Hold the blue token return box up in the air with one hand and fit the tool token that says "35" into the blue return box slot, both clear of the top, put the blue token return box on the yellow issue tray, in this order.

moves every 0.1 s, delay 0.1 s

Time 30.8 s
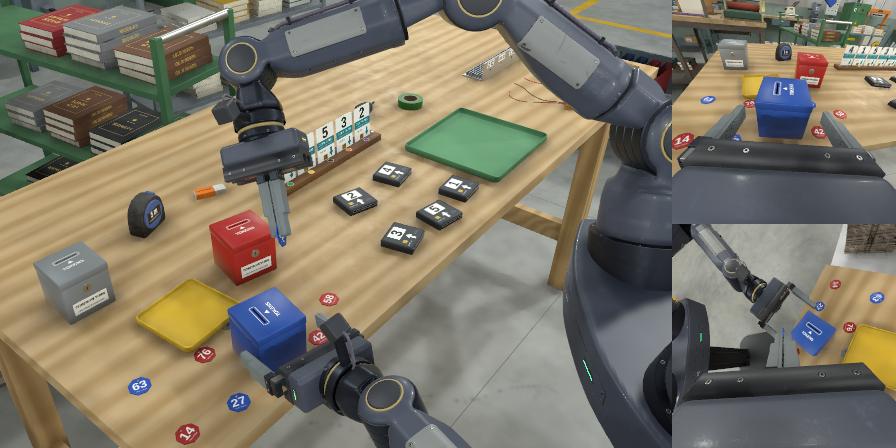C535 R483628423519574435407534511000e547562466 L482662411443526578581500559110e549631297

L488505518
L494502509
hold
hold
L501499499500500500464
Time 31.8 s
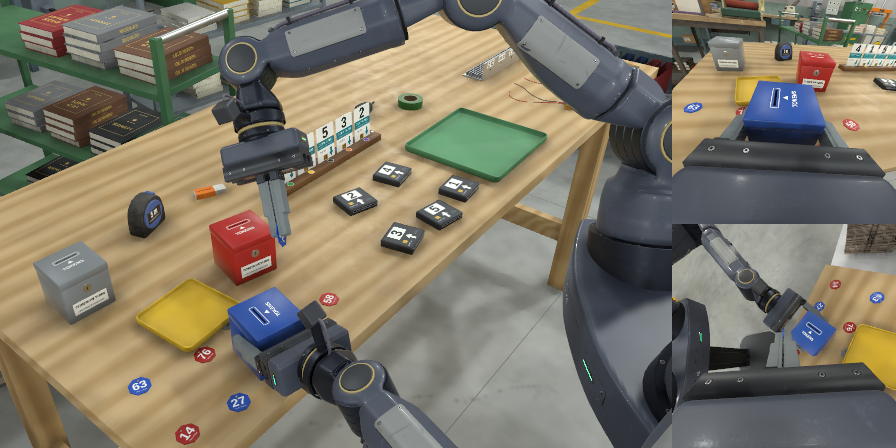C535 R483628423519573435407534511000e547562466 L476665419443526578580500559080e544634304

hold
hold
R500499501502497503500 L501488501500500500492
R500499502505495505500 L502478501500501500500
R499499502507492507500 L503470505500505500500
R498499503509490509500 L505471510500509500500
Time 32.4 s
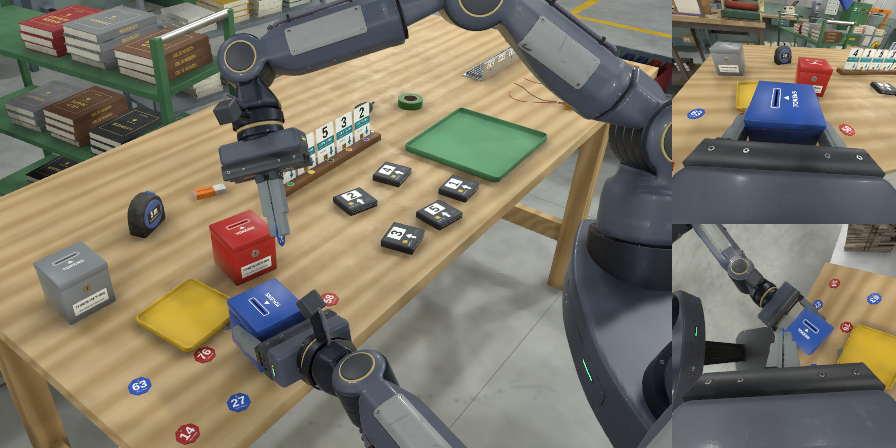C535 R483628423519577439405530508000e547561465 L476659419444526578581500558080e543629304

R497500504510489510500 L506476514500513500500
R497499503510488510500 L508482516500516501500
R497499503510488511500 L509485517500517501500
R497499504510488511500 L508488515500515500500
R497499504510488510500 L507490512500513500500e493489510
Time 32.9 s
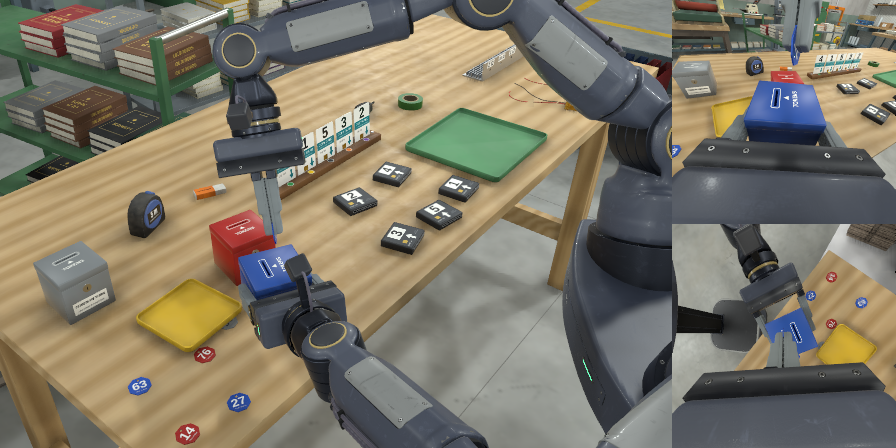C535 R481628425514590458401512491000e548559459 L480649426466526590593500536080e537613307

R497499503510489510500 L505493508500509500500
R497502502508491508500 L503495504
R498505503506493506500 L502497502500501500500
R500511502504496504500
R501513501
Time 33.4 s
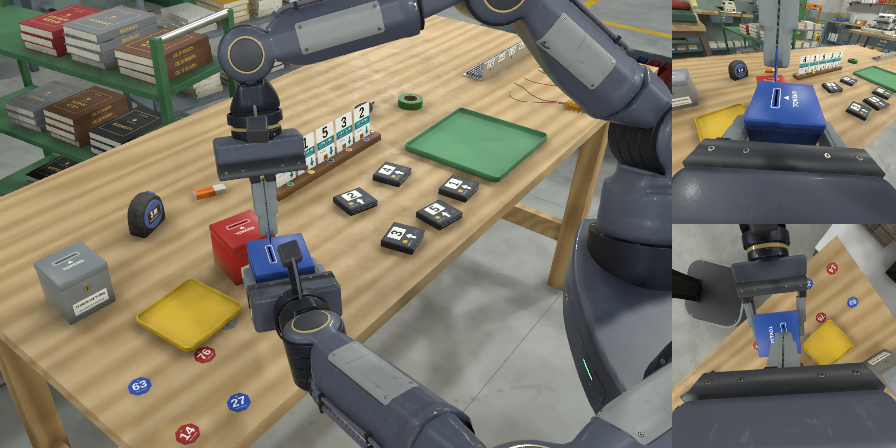C535 R479630427507596474403501476000e550555454 L481647429476526593597500525080e535609310

R501509500 L501499500
hold
R501499500
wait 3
R502500501
R502502501
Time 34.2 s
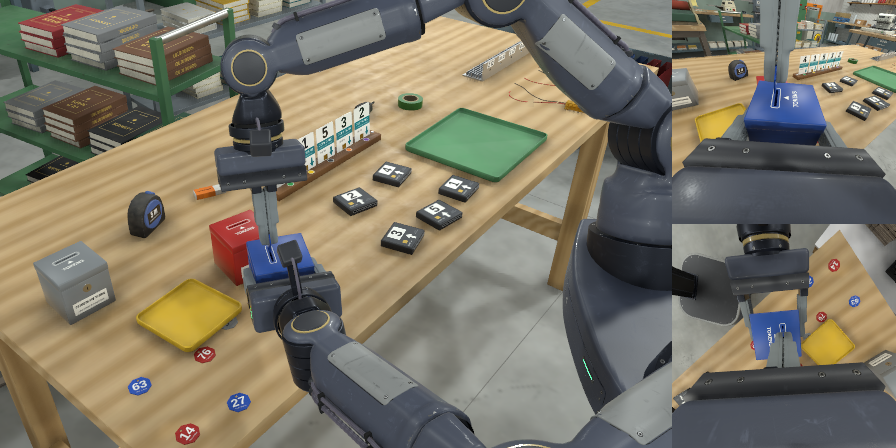C535 R479633427506596474403500475000e550556454 L481647429476526593597500525080e535609311

R502502501
R502502501
R502503501
R501504501
R501505501
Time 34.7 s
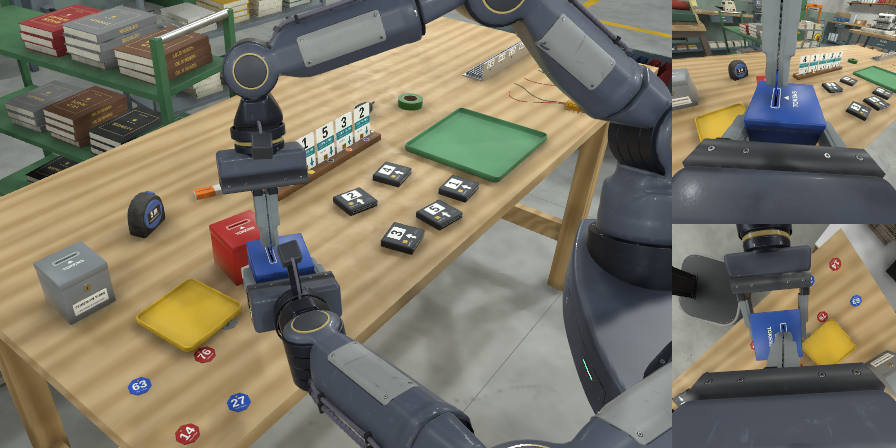C535 R479635427506596474403500475000e550556454 L481647429476526593597500525080e535609311

R501504500
hold
R501500500
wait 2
R501501501
R501502501500500500517
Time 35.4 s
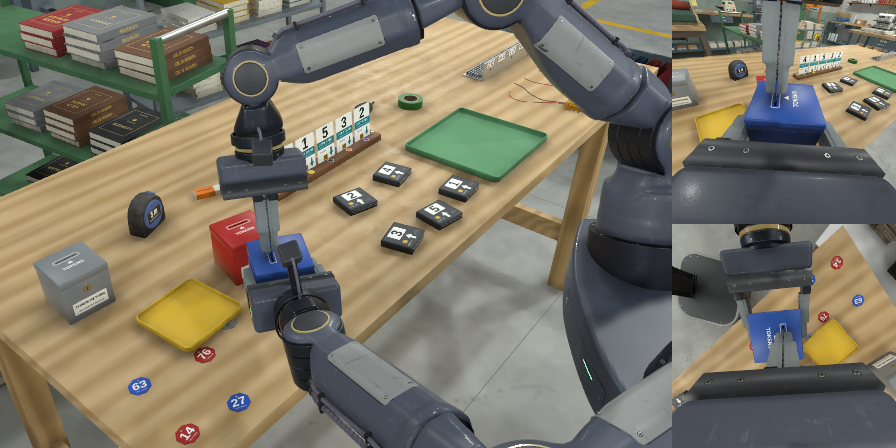C535 R479637427506596474403500475000e549556454 L481647429476526593597500525080e535609311

hold
hold
hold
hold
hold
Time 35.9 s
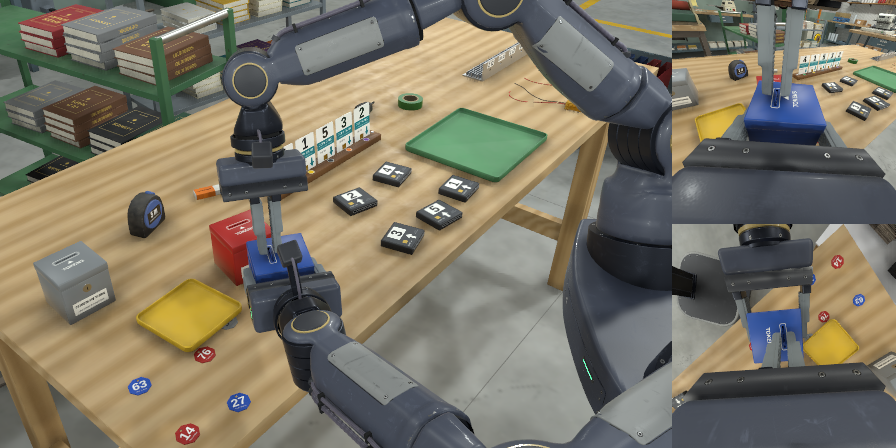C535 R479637427507596474403500475016e549557454 L481647429476526593597500525080e535609311

hold
hold
R502490500
R502480502 L500499500
R505472510 L493501502501496500500
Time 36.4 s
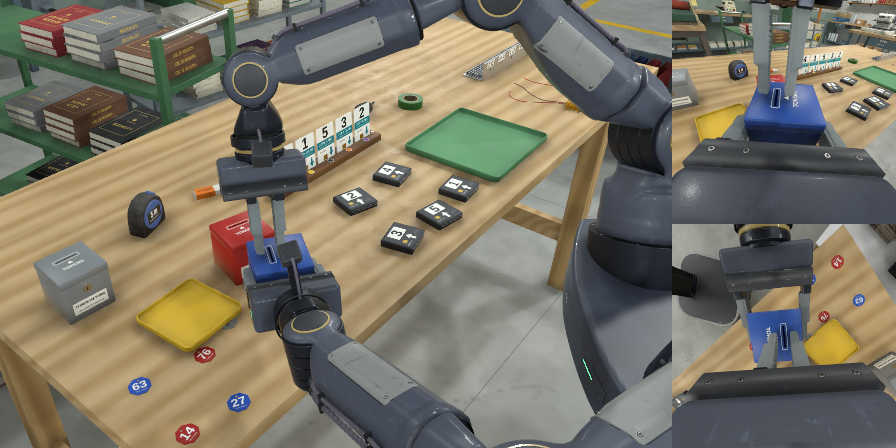C535 R479636427507596474403500475017e549556454 L481647429476526593597500525080e535609311

R509471519 L484503505501492500500
R513475530 L474505508500487500500
R515483537 L468507508500483500500
R516487540 L464509508500481500500
R515489536 L465509508500481500500
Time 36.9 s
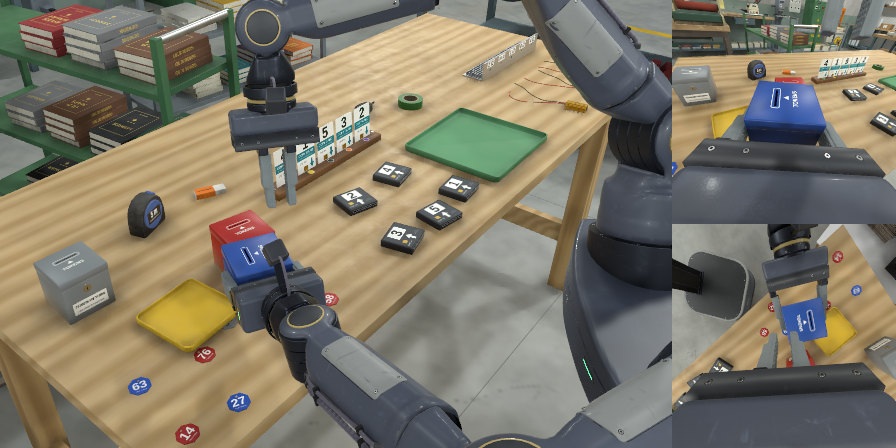C535 R484624438506596474403500475017e556549461 L471650432460526588591499541080e532613315

R512491529 L464508508500481500500
R508493519 L464508507501481501500
R505496509 L465508506501481501500
L467509506500482500500
L474513505500486500500
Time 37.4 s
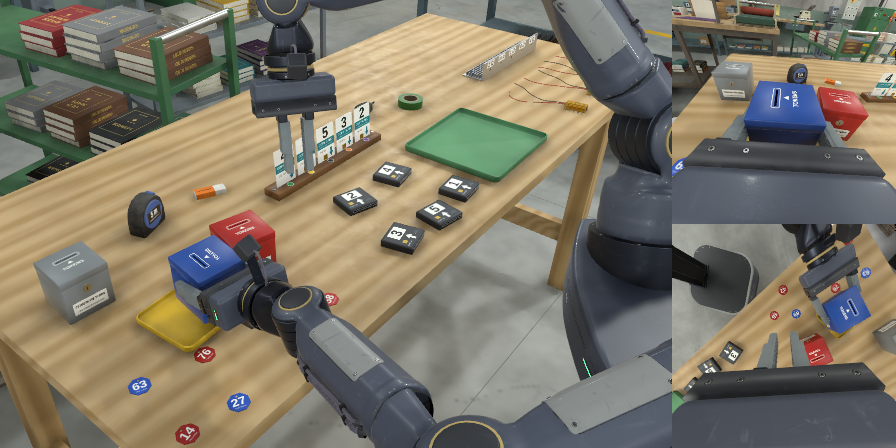C535 R489620451506596474403500475017e562545467 L452655437433525570572499569080e528624329

R501499500 L484517503500490500500
L493517500
L499513500
L501508499
hold
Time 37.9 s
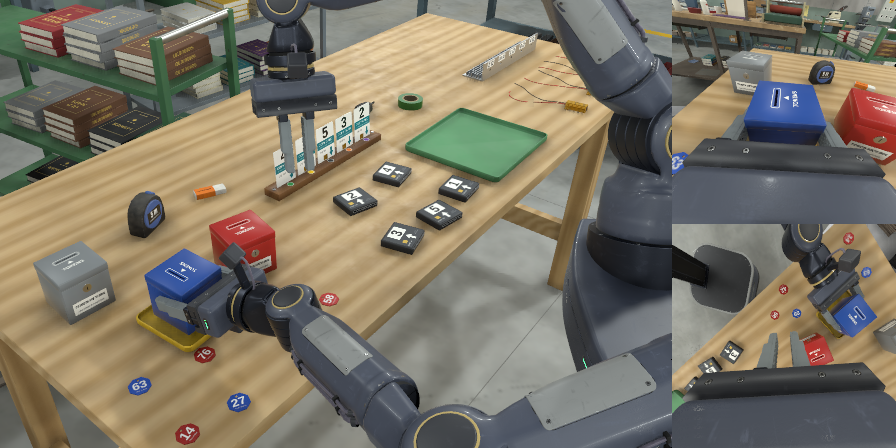C535 R489620451507596474403500475017e562545467 L443663438423526559561499579080e528633338

hold
R501500500
hold
hold
R501500499
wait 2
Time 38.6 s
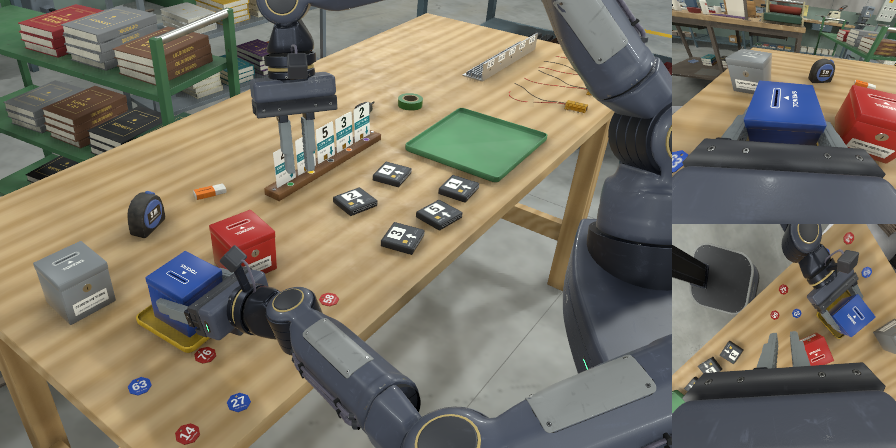C535 R489620451507596474403500475017e562545467 L444664438424526559561499579080e529633338

hold
L501500500500500500520
hold
hold
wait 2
R501499500
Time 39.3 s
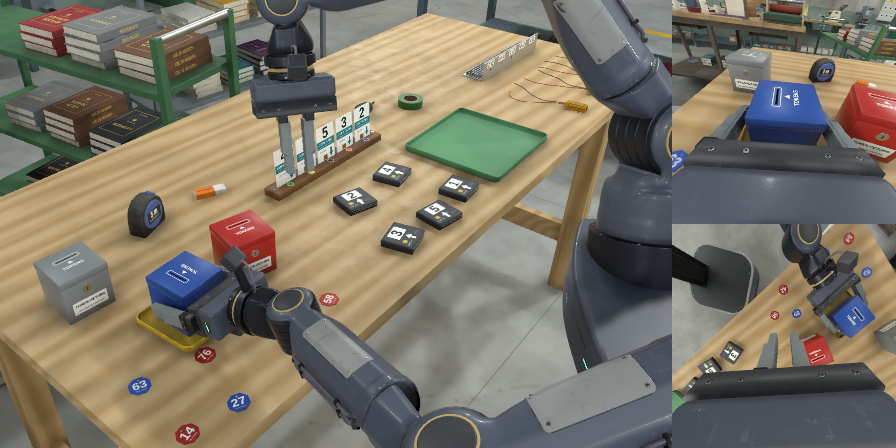C535 R489620451507596474403500475017e562545467 L444664438424526559561499579100e529633338

L503494498
L508484494
L515473489e498476480
L520464485e499470475
L520464485e500471478
L516470489e501475483
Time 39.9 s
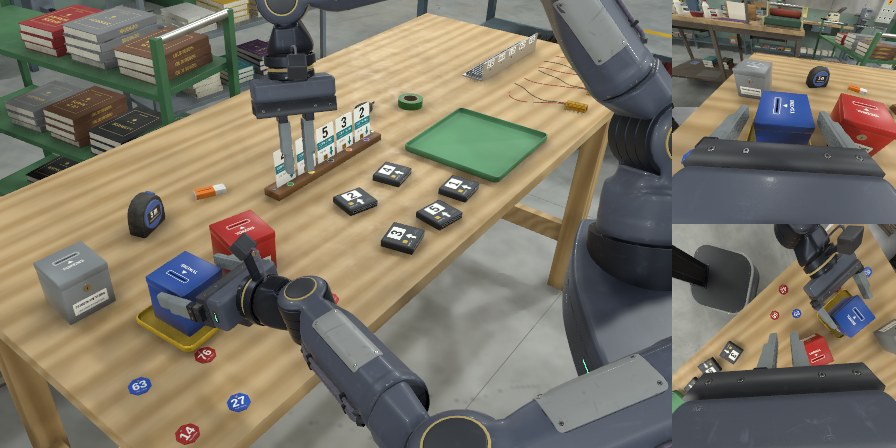C535 R489620451507596474403500475017e562545467 L449654434423526559561499579100e528625330

L511482493e501484490
L505491497e500493497
Le500497499
hold
L501499500
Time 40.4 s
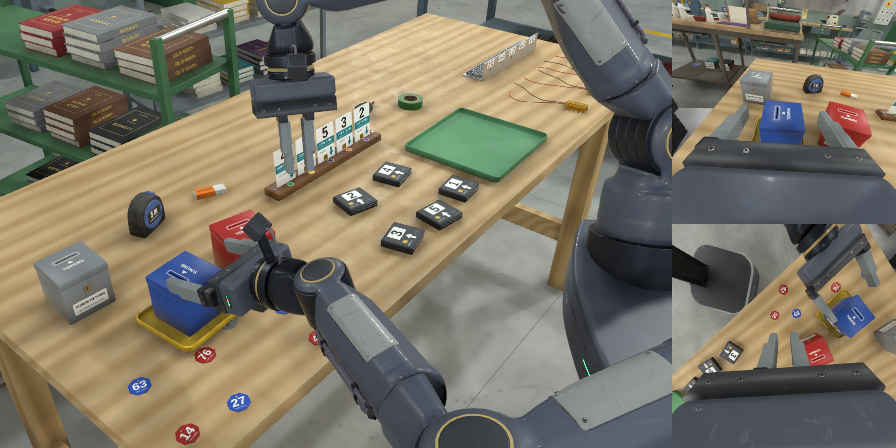C535 R489620451507596474403500475017e562545467 L453646431424526559561499579100e528618325

hold
hold
hold
hold
hold
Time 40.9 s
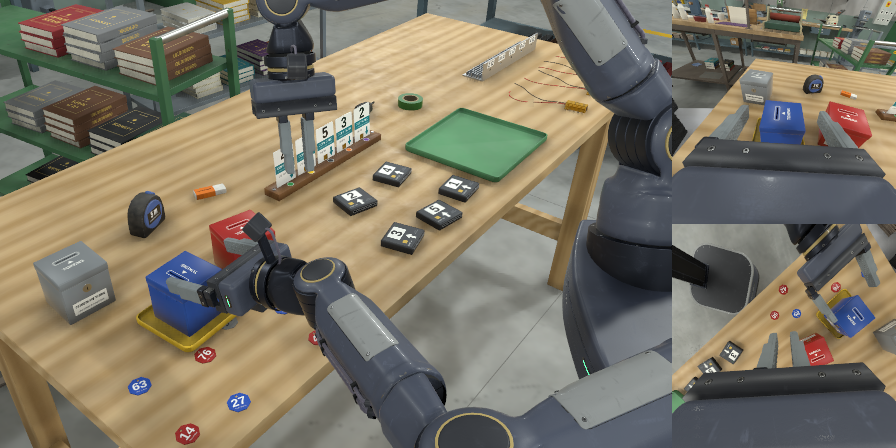C535 R489620451507596474403500475017e562545467 L453646431424526559561499579100e528618325

hold
hold
hold
hold
hold
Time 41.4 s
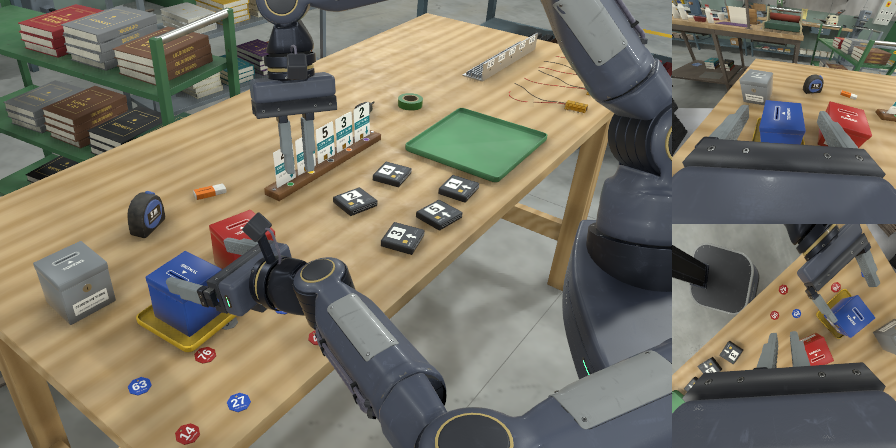C535 R489620451507596474403500475017e562545467 L453646431424526559561499579100e528618325

done
